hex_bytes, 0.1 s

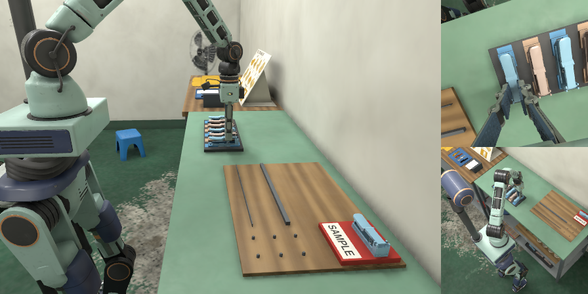R 27 376 1055, -1 100 -1, -4 1 100, 17. Base. Camera 435, 0 38 93, 100 0 0

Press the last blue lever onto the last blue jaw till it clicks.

8007FE824800800800FFE800800800
